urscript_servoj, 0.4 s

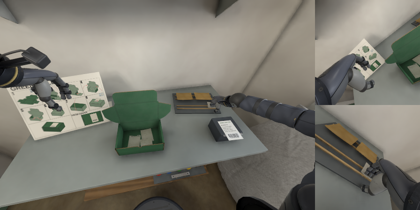R joints 68 70 -90 85 54 -33 45, 596 -472 865, 9 -1 -100, 99 -15 9, 31, tips 15 21 125, 21 67 125, 4 68 126, -13 68 121, -28 70 109. L joints 83 61 -47 128 76 -105 57, 445 250 1175, 0 0 -100, -100 0 0, 40, tips 15 -19 124, 24 -74 125, 6 -74 125, -10 -40 66, -21 -39 60. Torso joints 712. Base. Camera 129 -12 1426, 70 -11 -70, -16 -99 0
servoj([1.1882, 1.2212, -1.5713, 1.4776, 0.9414, -0.5795, 0.7768]) # right
rq_move(172) # right
set_thumb([0.015, 0.021, 0.125]) # right
set_index([0.021, 0.067, 0.125]) # right
set_middle([0.004, 0.068, 0.126]) # right
set_ring([-0.013, 0.068, 0.121]) # right
set_little([-0.028, 0.070, 0.109]) # right
servoj([1.4515, 1.0671, -0.8176, 2.2332, 1.3288, -1.8249, 1.0007]) # left
rq_move(150) # left
set_thumb([0.015, -0.019, 0.124]) # left
set_index([0.024, -0.074, 0.125]) # left
set_middle([0.006, -0.074, 0.125]) # left
set_ring([-0.010, -0.040, 0.066]) # left
set_little([-0.021, -0.039, 0.060]) # left
set_torso([0.712])
set_base([0.000, 0.000, 0.0000])

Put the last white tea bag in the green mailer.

servoj([1.2125, 1.1824, -1.5813, 1.4093, 1.0356, -0.5993, 0.6872]) # right
rq_move(214) # right
set_thumb([0.015, 0.024, 0.125]) # right
set_index([0.021, 0.059, 0.126]) # right
set_middle([0.004, 0.059, 0.125]) # right
set_ring([-0.013, 0.059, 0.122]) # right
set_little([-0.027, 0.061, 0.109]) # right
servoj([1.4517, 1.0617, -0.8210, 2.2274, 1.3248, -1.8254, 0.9990]) # left
rq_move(149) # left
set_middle([0.006, -0.073, 0.125]) # left
set_base([0.000, 0.000, 0.0003])
